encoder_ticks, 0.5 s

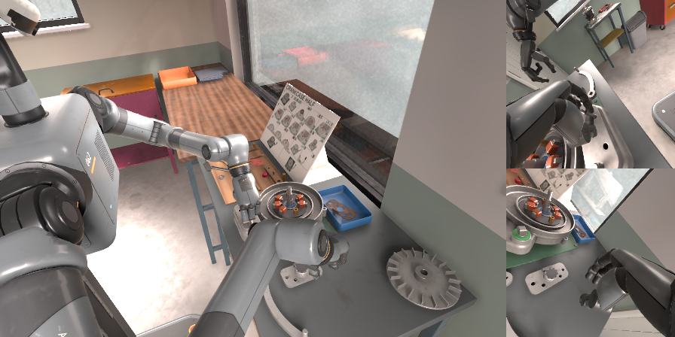R joints 12 66 -27 123 49 -57 23, 532 -252 133, -1 -3 -100, 91 42 -2, 30, tips 17 24 123, 26 70 125, 6 70 124, -13 41 66. L joints 30 43 -49 121 67 -67 -25, 429 7 96, -1 1 -100, -1 100 1, 0, tips 17 -39 107, 25 -58 109, 6 -44 69, -13 -41 60. Torso joints 759. Base. Camera 286 -575 702, 24 78 -58, 93 -35 -8
2179,2804,1743,3446,2601,1397,2309,30,17,24,123,26,70,125,6,70,124,-13,41,66,2392,2537,1492,3423,2814,1285,1763,0,17,-39,107,25,-58,109,6,-44,69,-13,-41,60,759,0,0,2048

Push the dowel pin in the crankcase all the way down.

2180,2803,1743,3445,2602,1397,2309,30,17,23,123,25,70,125,6,70,124,-13,41,67,2388,2533,1481,3414,2799,1294,1757,0,17,-40,106,25,-56,108,6,-44,68,-13,-41,61,759,0,0,2048
